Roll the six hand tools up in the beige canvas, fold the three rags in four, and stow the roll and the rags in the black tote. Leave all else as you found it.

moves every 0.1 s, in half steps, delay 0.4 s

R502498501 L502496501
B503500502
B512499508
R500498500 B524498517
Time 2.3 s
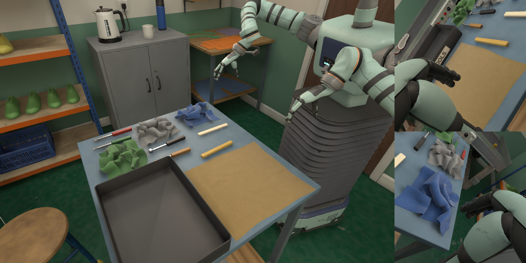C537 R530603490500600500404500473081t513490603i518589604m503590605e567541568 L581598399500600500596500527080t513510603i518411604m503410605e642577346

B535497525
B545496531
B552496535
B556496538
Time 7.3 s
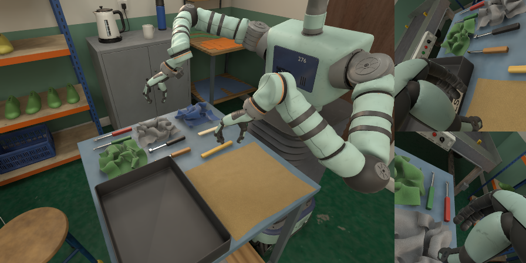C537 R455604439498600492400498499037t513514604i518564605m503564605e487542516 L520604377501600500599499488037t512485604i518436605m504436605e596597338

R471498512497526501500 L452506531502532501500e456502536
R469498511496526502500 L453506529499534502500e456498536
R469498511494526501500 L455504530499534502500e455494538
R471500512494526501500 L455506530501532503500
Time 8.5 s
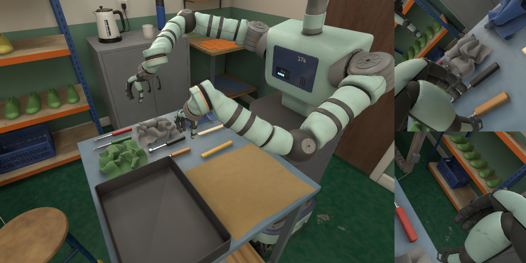C537 R432606445490598485417500556038t513514605i518564605m503564605e485546507 L486613397501600500565500424037t512486604i518436605m504436605e566597363

R490504501498508503500 L487524509500510500500
R493500500499504502500 L494514506
R498498499499502502500 L499504502499502502500
hold
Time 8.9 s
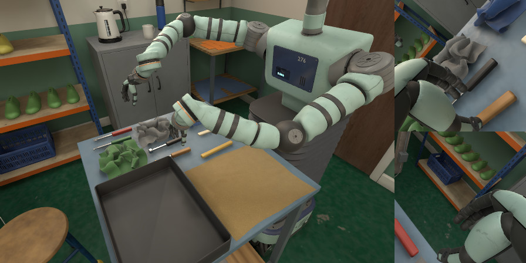C537 R426609446485597483425500566038t513514605i518564605m503564605e484549504 L479624401500600500554500416037t512486604i518436605m504436605e561594370

hold
hold
hold
hold
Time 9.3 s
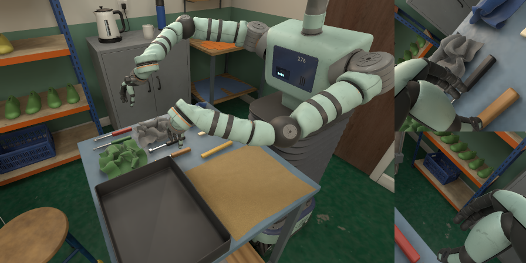C537 R424610446484597482427500568038t513514605i518564605m503564605e484550502 L477627402500600500551500414037t512486604i518436605m504436605e558593374

R506494499
R506492499 L506494499
hold
R504496500
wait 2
L504504500
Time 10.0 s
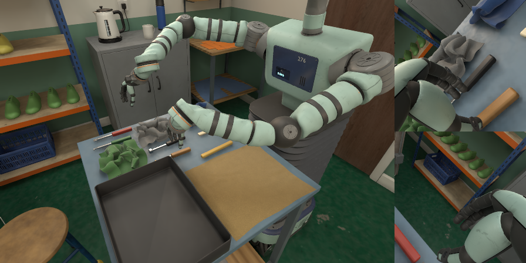C537 R425609446483597482427500568038t513514605i518564605m503564605e484550502 L477627402500600500551500414037t512486604i518436605m504436605e558593374

L504512500
L504522500
L504530498
L504534498
L506532499
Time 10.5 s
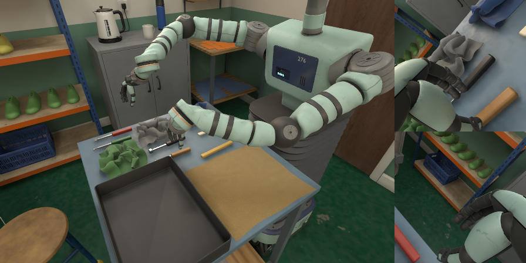C537 R425609446484597482427500568038t513514605i518564605m503564605e484550502 L477628402500600500551500414037t512486604i518436605m504436605e559593374

L506524499
L503514499
L503506499
hold
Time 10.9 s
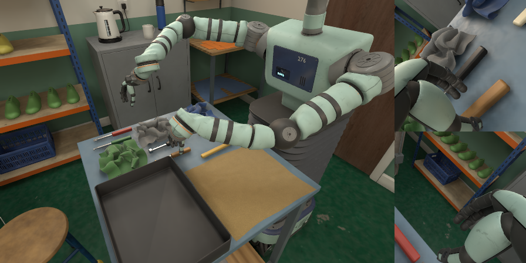C537 R425609446484597482427500568038t513514605i518564605m503564605e484550502 L477635402500600500551500414037t512486604i518436605m504436605e559596375

hold
hold
Lt500495500i500505500m500504500
hold
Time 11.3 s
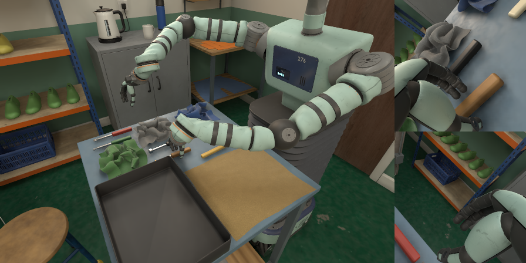C537 R425609446484597482427500568038t513514605i518564605m503564605e484550502 L477639402500600500551500414037t512486604i518436605m504436605e560597376

Lt500495500i500505500m500504500
Lt500496500i500505500m500504500
Lt500497500i500505500m500504500
Lt500497500i500505500m500504500
Lt500497500i500505500m500504500
Lt500496500i500505500m500504500
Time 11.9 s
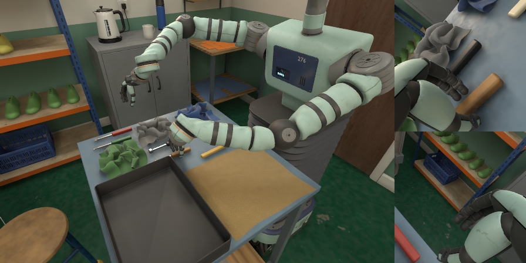C537 R425609446484597482427500568038t513514605i518564605m503564605e484550502 L477639402500600500551500414029t512481604i518441605m504440605e560597376

L504496500t500496500i500505500m500504500
Lt500496500i500505500m500504500
Lt500501500i500501500m500504500
Lm500505500
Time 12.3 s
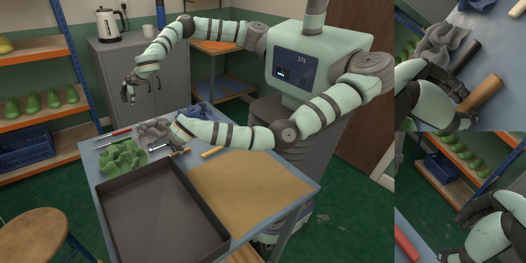C537 R425609446484597482427500568038t513514605i518564605m503564605e484550502 L477639402500600500551500414020t512478604i518447605m504444605e560597376

Lt500498500i500503499m500499500
Lt501489498i500508498m500500499
Lt502482495i499511496m500502498
Lt502479493i499513495m500506498
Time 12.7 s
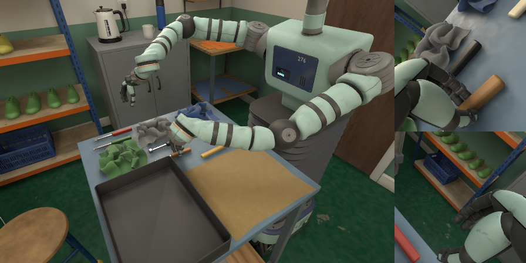C537 R425609446484597482427500568038t513514605i518564605m503564605e484550502 L477639402500600500551500414014t512476605i518450606m504449605e560597376

Lt502481493i499514494m500506498
hold
hold
L506488502
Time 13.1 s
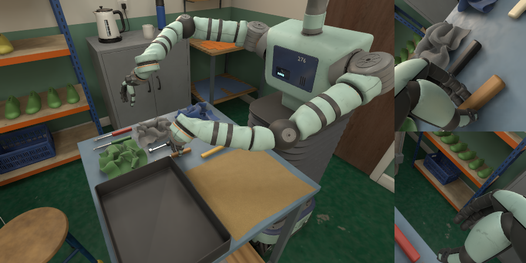C537 R425609446484597482427500568038t513514605i518564605m503564605e484550502 L477639402500600500551500414012t512475605i518451606m504449605e560597376

L508476503
L512466503
L518460505502496501500
L533462504500486500500e522512465
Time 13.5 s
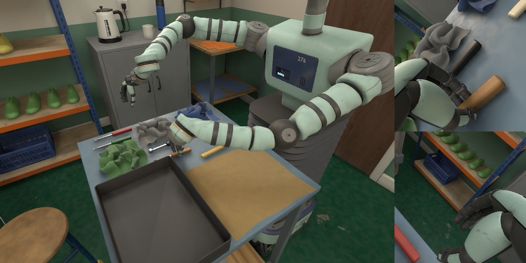C537 R425609446484597482427500568038t513514605i518564605m503564605e484550502 L477639402500600500551500414011t512474604i518452606m503450605e560597376

L546468506500478500500e535516451
L557478508501474498500e543522451
L561484508501470498500
L559486504503468499500
